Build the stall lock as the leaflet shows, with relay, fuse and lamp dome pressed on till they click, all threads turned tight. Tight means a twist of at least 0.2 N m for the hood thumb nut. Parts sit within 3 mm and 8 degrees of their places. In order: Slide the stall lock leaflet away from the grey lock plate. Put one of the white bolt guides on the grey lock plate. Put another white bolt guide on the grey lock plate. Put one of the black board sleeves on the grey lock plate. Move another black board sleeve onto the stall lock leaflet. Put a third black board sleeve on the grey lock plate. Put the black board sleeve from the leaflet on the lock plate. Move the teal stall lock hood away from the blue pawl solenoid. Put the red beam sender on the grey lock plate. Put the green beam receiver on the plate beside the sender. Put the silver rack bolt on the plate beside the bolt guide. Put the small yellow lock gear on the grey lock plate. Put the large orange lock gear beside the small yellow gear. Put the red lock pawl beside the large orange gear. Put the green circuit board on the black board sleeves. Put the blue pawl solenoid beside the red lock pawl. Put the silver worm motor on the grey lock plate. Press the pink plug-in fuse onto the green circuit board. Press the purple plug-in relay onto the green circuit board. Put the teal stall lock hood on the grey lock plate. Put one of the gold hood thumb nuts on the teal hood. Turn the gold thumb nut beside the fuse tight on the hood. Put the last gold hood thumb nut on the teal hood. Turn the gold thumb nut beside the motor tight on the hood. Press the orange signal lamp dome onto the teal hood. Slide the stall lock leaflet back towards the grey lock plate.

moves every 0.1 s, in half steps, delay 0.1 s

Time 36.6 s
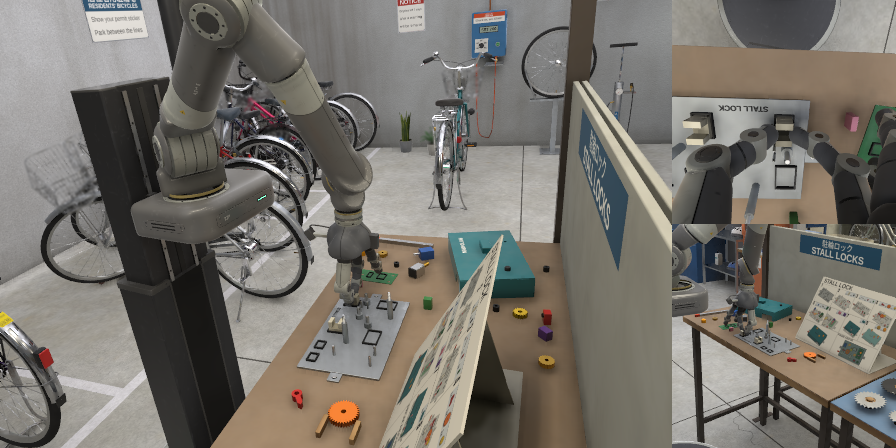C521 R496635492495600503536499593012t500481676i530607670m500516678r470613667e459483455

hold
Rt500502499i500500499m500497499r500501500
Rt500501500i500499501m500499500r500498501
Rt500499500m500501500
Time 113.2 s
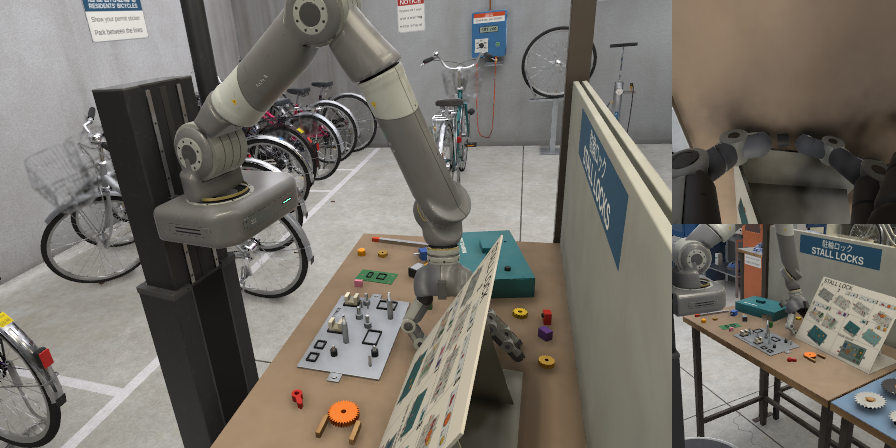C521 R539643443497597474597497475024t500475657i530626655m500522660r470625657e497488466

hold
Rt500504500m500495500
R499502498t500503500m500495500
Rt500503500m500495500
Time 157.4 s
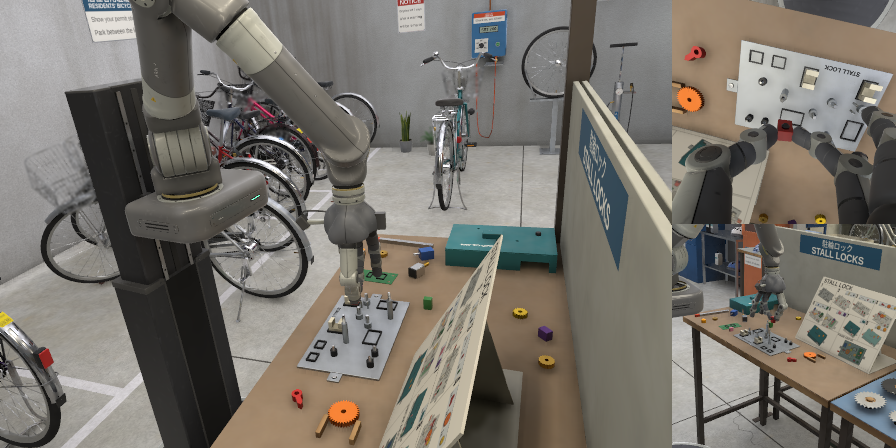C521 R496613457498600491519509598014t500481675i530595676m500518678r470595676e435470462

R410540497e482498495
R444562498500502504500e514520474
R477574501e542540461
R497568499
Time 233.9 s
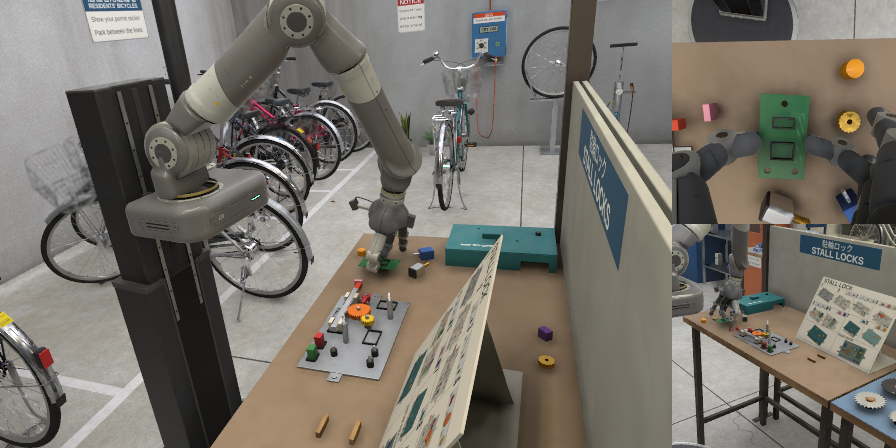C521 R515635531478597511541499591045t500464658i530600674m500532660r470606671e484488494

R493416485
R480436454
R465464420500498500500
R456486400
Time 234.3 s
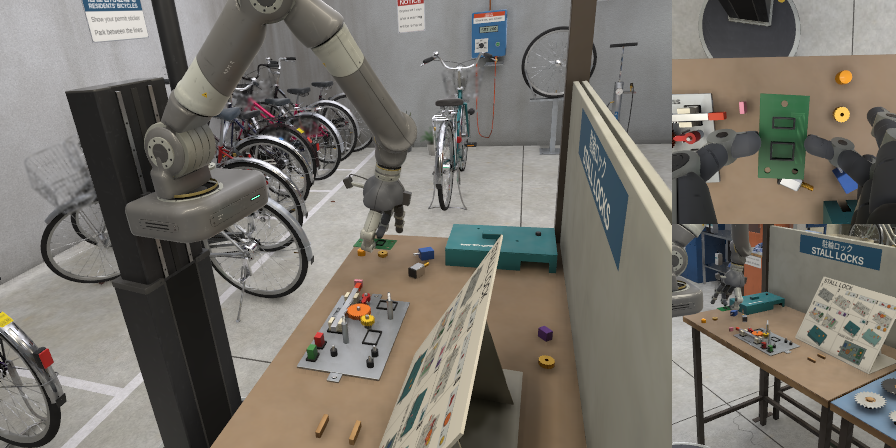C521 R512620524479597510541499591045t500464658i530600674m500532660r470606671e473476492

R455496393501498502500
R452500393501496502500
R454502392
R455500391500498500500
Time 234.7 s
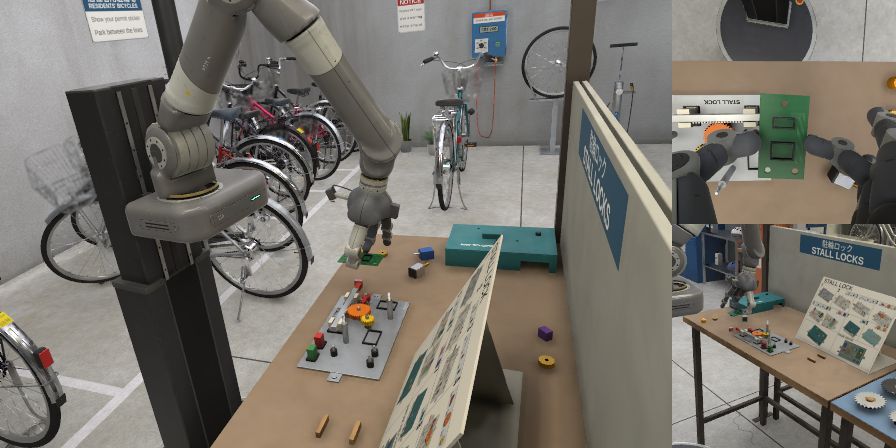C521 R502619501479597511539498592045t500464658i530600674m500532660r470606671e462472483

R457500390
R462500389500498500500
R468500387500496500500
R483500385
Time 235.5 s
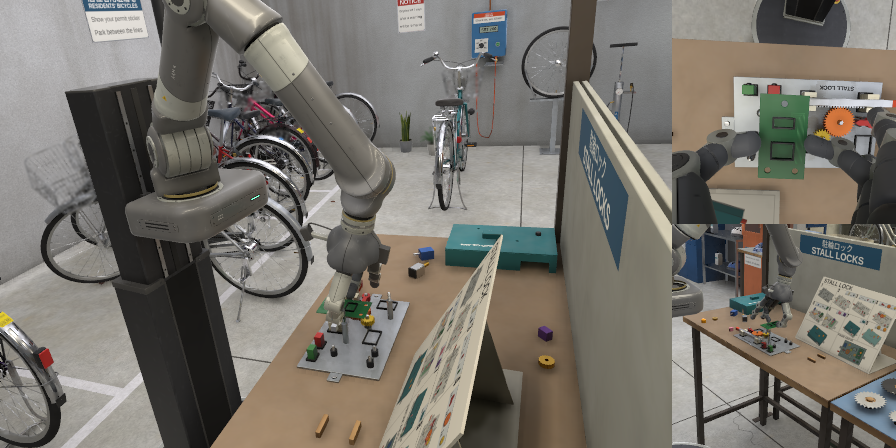C521 R493620451478597512536497593045t500464658i530600674m500532660r470606671e450475463

R508562464
R504562488
R502550499
R501528502
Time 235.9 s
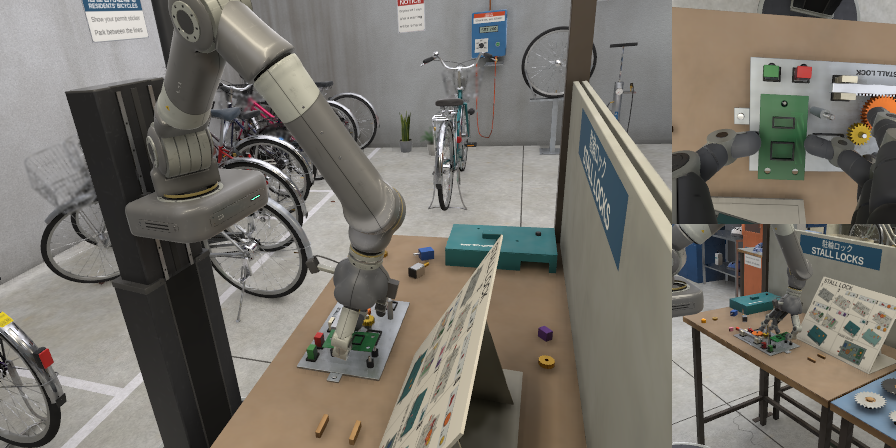C521 R495633443478597512535496594045t500464658i530600674m500532660r470606671e454485455

hold
hold
hold
Ri500504498r500501499
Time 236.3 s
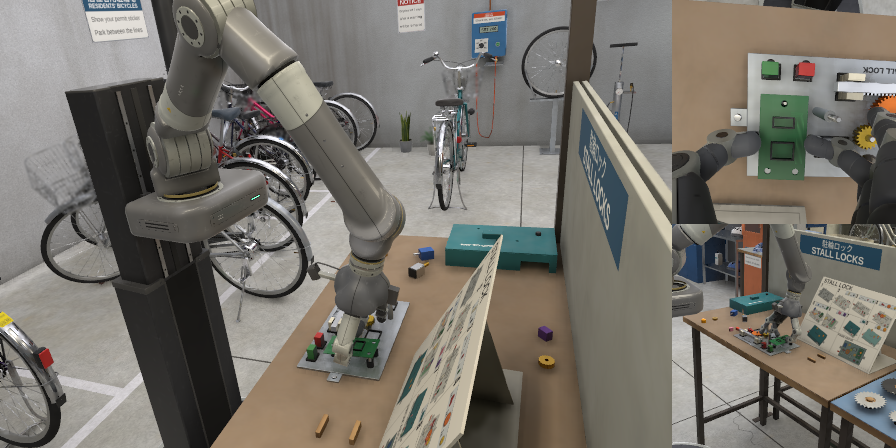C521 R495635444478597512535497594045t500464658i530600674m500532660r470606671e456487454

Rr500504497
Ri500504498
Ri500504498r500504497
Ri500504498r500504497
Ri500504498r500504497
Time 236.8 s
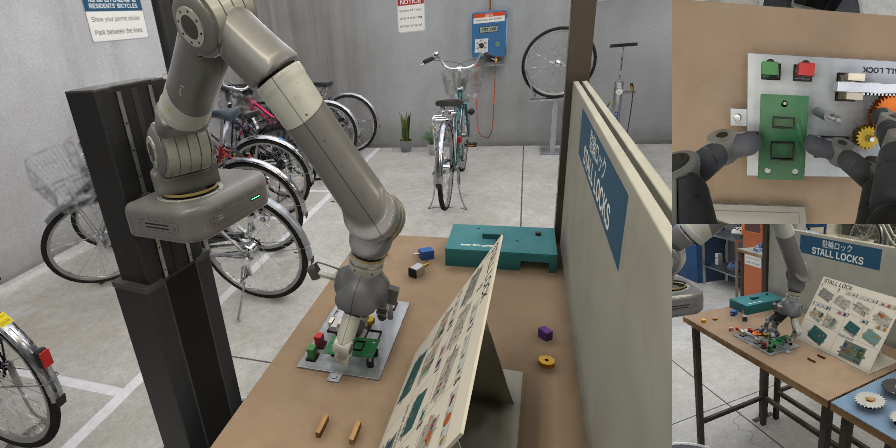C521 R495635444478597512535497594045t500464658i530604672m500532660r470609669e456487454

Ri500504497r500504497
Ri500504497r500504497
hold
hold
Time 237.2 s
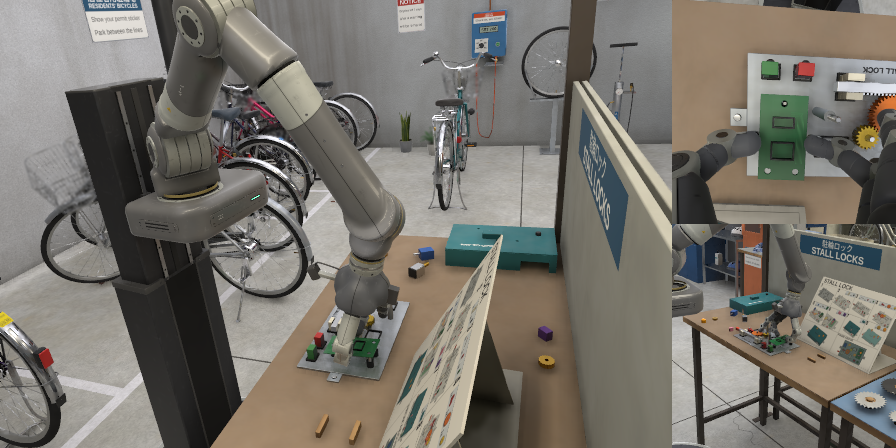C521 R495635444478597512535497594045t500464658i530609669m500532660r470614665e456487454

R501502502500500507500
R501506502500498514500
hold
R502504499
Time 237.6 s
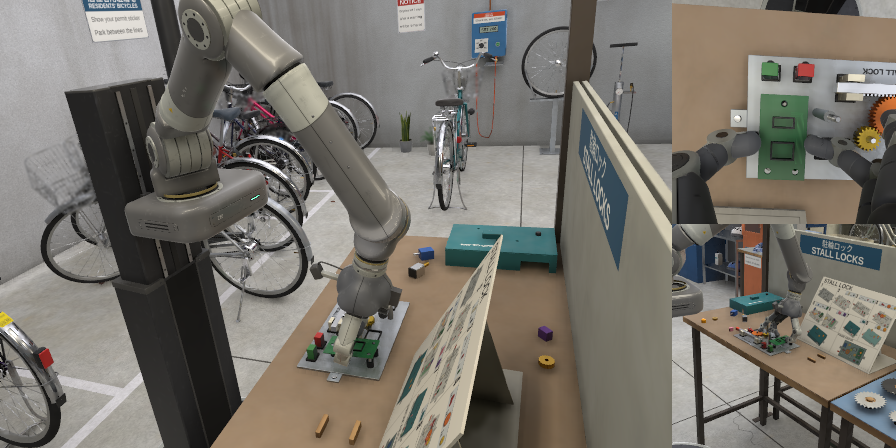C521 R495635444473596511535498594045t500464658i530611668m500532660r470615664e459489454

R498504501
R498508501
R500510500
R500512500e502510492
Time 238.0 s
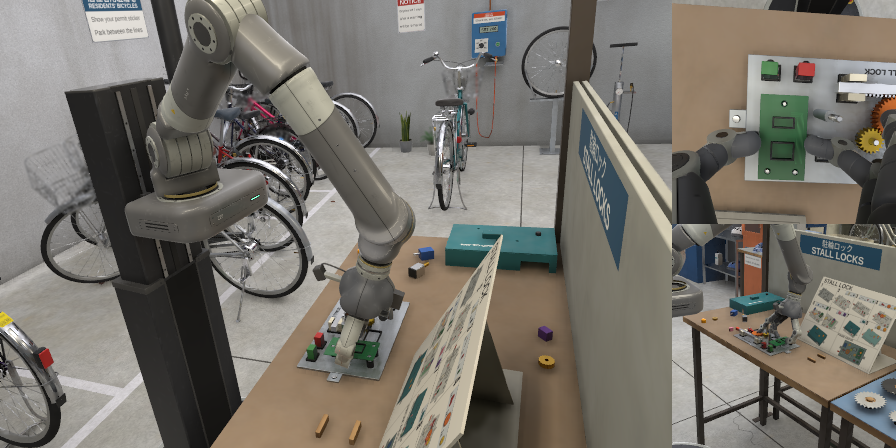C521 R495637444472595511534499594045t500464658i530611668m500532660r470615664e460490454

R500508500e500508493
R500504500e501504497
Re502502499
hold
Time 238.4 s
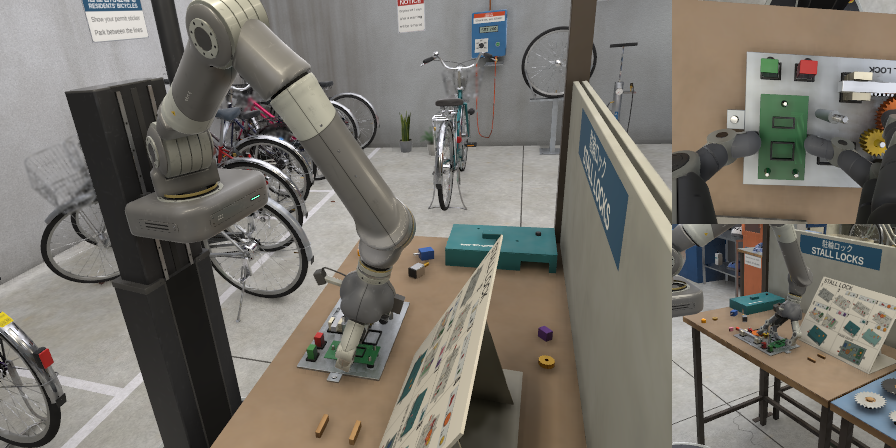C521 R495638444472595511534499594045t500464658i530611667m500532660r470615664e460491453

hold
hold
Rt500502499i500502499m500498499r500502499
Rt500500501i500501500m500499500r500499500
Rt500498503i500499500m500502500r500499500
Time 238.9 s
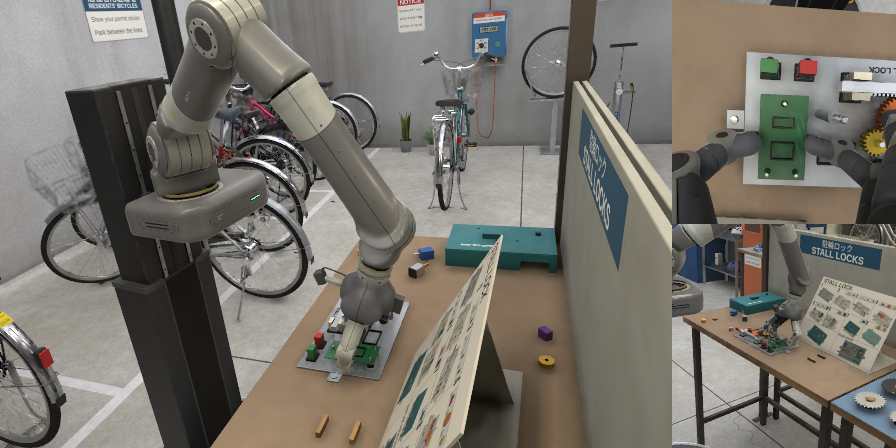C521 R495638444472595511534499594045t500464658i530612667m500532660r470616664e460491453

Rt500499502i500499500
Rt500499501i500499500
Rt500501499
Ri500499501
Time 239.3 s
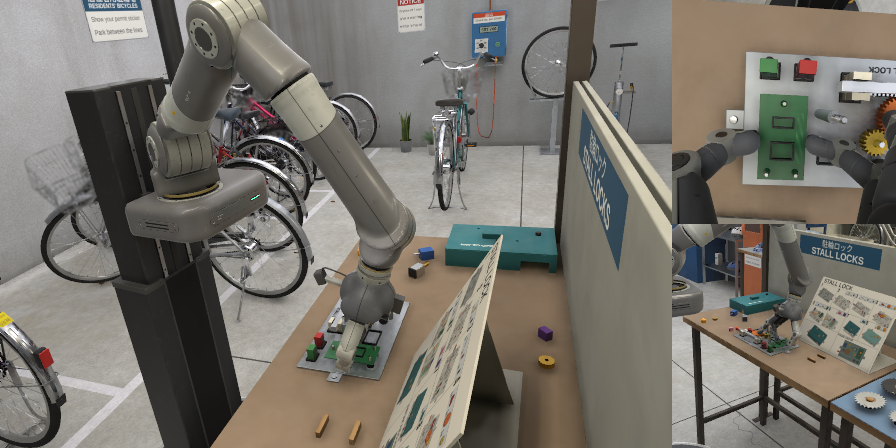C521 R495638444472595511534499594048t500462660i530612667m500533661r470615664e460491453

hold
R500494500t500500499
R500486500i500498501
R503476498497500495500i500499501
R509462492493500485500i500506496m500502501r500504498
R515458483489500472500i500510493r500505497
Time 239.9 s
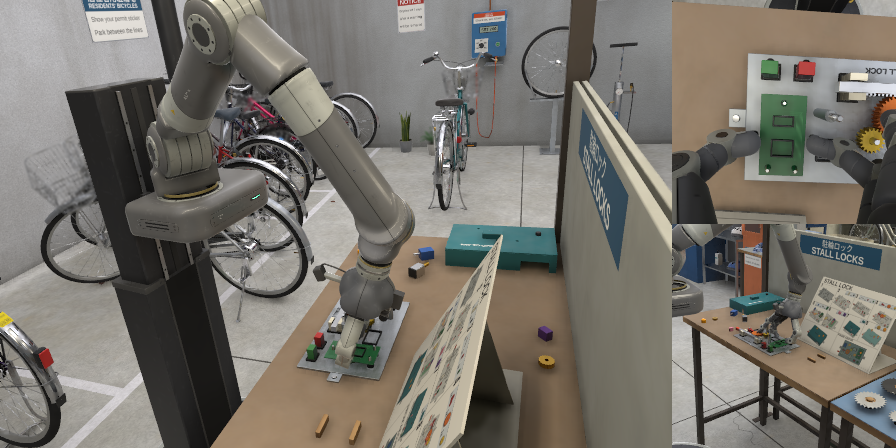C521 R495636444474596510534499594047t500463659i530611668m500534661r470615664e459489454

R521464477483500459500i500510492r500506496
R519476481486500464500t500499500i500508494r500505496
R512490492492500481500
R505500497498500494500i500503497r500502498
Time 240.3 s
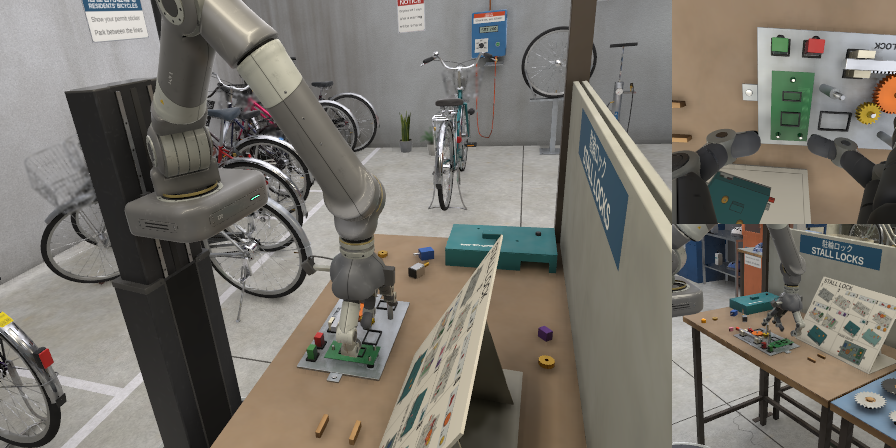C521 R500628440498600501534500594049t500463659i530621660m500535661r470622659e448478458

hold
R497500499r500501499
Rt500498503m500502502
Rt500488511m500514511
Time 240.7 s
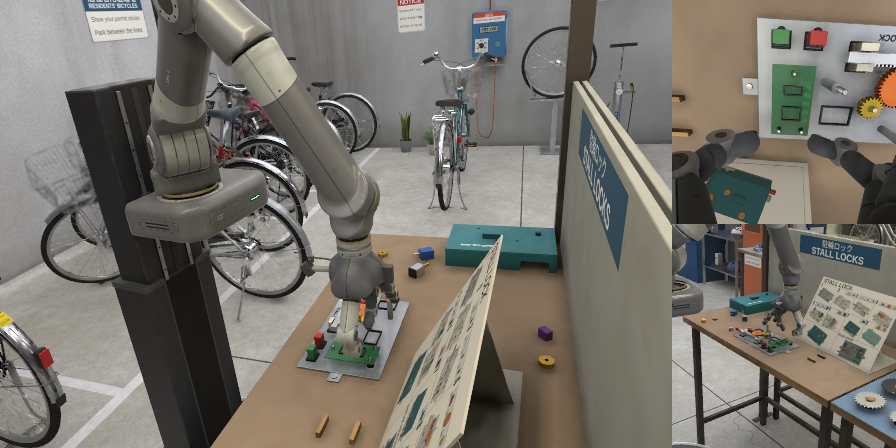C521 R500628439500600500534500594050t500462659i530624657m500535661r470624658e448477458

Rt500469518m500534517
Rt500456515m500544514
Rt500461508m500539506
Rt500475501m500524500
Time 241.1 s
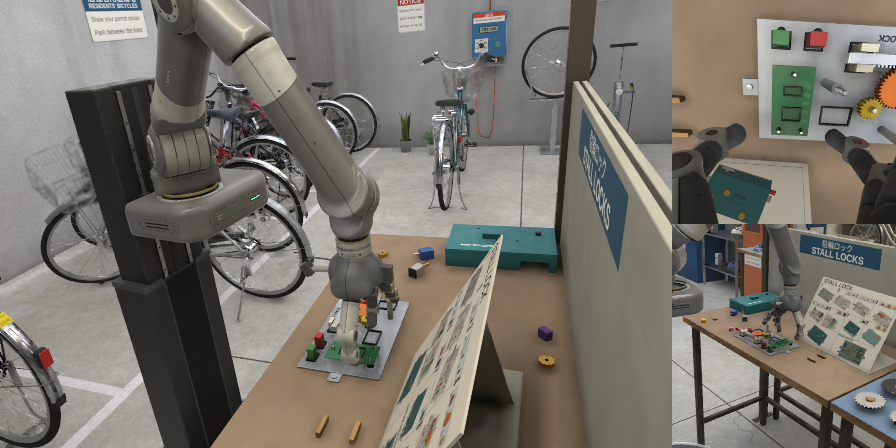C521 R500628439500600500534500594108t500436676i530624657m500567678r470624657e448477458

Rt500485498m500510499
Rt500493498
hold
R500484500t500507499m500492500
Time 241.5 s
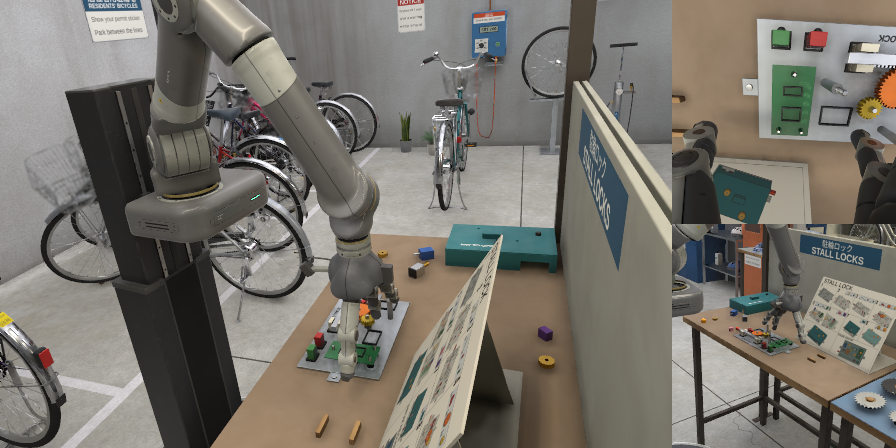C521 R500628439500600500534500594153t500409677i530624657m500591678r470624657e448478458

R500456500t500511500m500488500
R510448512t500511499m500489499
R531464533t500509499m500490499
R555486555t500508499m500489499
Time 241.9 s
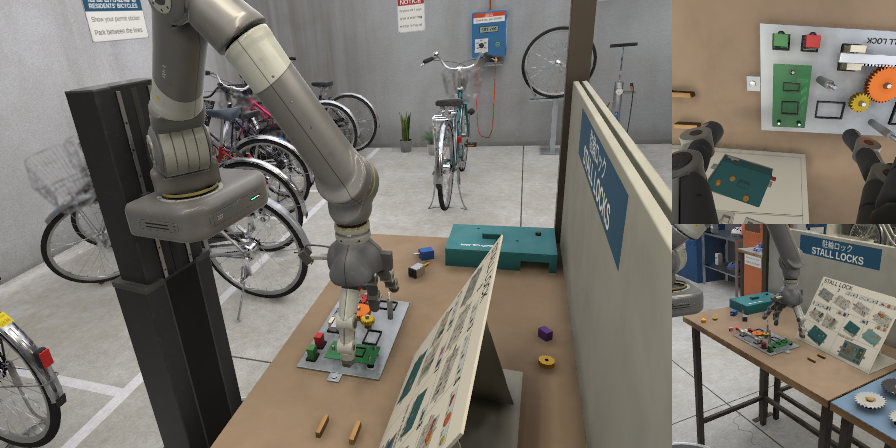C521 R501621440501600500534500594138t500418676i530624657m500579678r470624657e444473462

R573500576t500507500m500488500
R579506592t500506500m500488500
R574508600500498500500t500507500m500487500
R566508605500496500500t500507500m500487500
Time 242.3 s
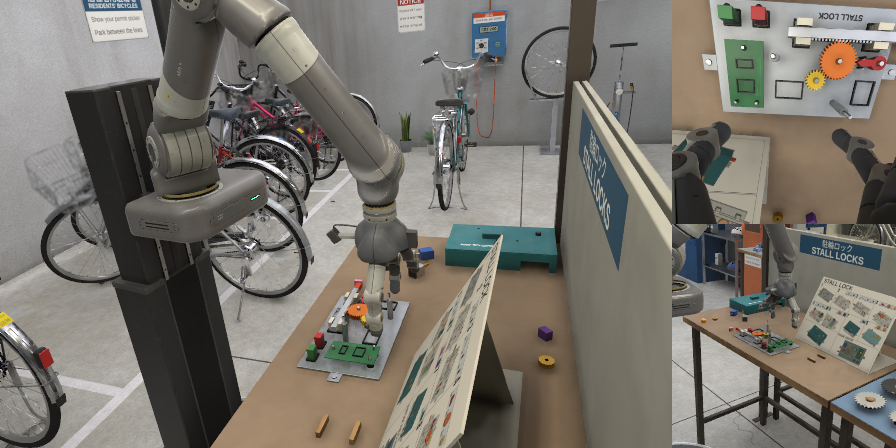C521 R515620456500600500534500594116t500426676i530624657m500566678r470624657e454474468

R556508609500494500500t500508500m500487500
R548510612500492500500t500509500m500487501
R542510616502490499500t500509500m500488500
R540508617502486499500t500510500m500488500
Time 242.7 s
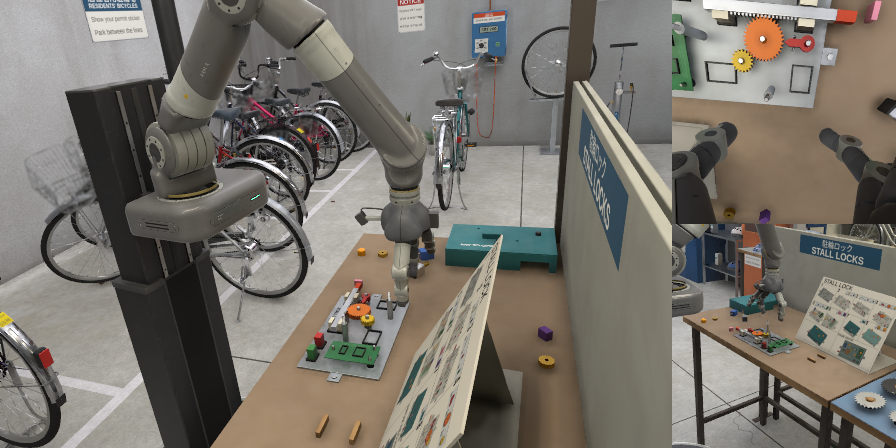C521 R528622480499600499530501595093t500434676i530624657m500550678r470624657e466476478

R537508616501484497500t500510500m500488500
R536510618499482498500t500510500m500488500
R536508618500480500500t500510500m500495500
R534508616502480499500t500511500m500495500
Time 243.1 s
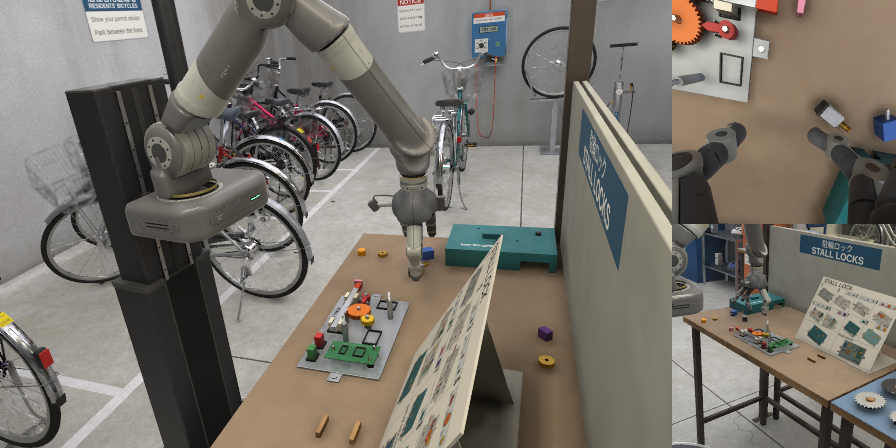C521 R536624506500600499519501598068t500445676i530624657m500536678r470624657e475479489

R534508616502480499500t500511500m500496500
R532508613500480500500t500512500
R530510602500482500500t500512500
R523514576502486499500t500501500m500498500
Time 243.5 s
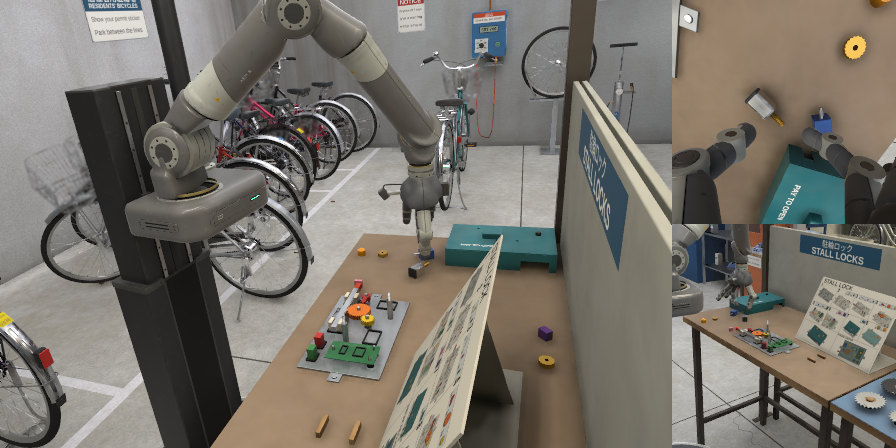C521 R544626532500600499504501600051t500457676i530624657m500531678r470624657e484485501

R513520546502490499500t500509498i500497503m500485496r500497503
R507518522t500504500i500501500m500499500r500501500
Rt500510498i500499501m500490497r500498501
Rt500503500i500501499m500508502r500501499
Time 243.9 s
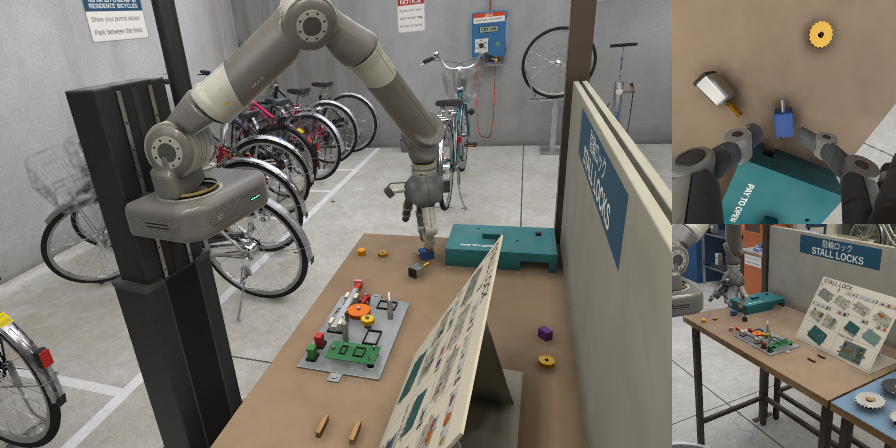C521 R547630544499600499496500600034t500465676i530623658m500522676r470624658e489490507

Rr500502498
Rr500503497
R500506500r500504496
R499516498500504500500m500501500
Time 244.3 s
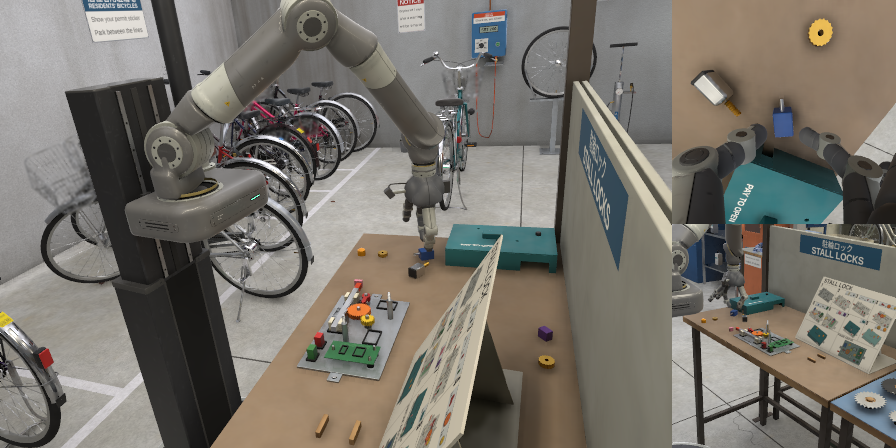C521 R547630544500600500496500600038t500468675i530624657m500529678r470622660e489490507

R499522498
R500524500
R500524500
R499520498
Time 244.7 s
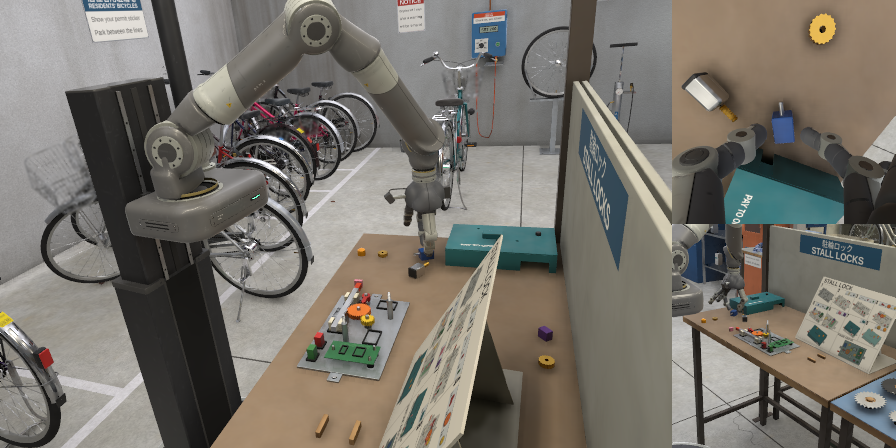C521 R547634544500600500498500600038t500468675i530624657m500530678r470621660e490493507

R499514498
hold
hold
hold
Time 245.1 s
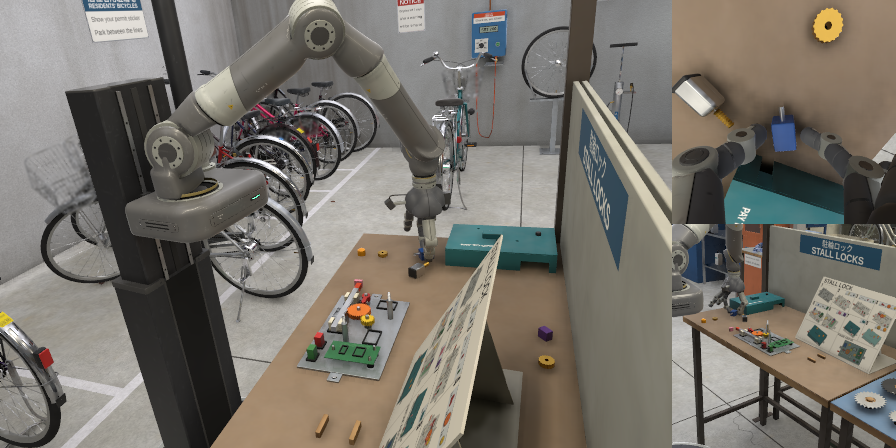C521 R547637543500600500498500600039t500468675i530624657m500530678r470621660e492495508

Rt500504500m500495500r500504497
hold
Rm500495500
Rt500504500m500495500
Rt500504500m500495500
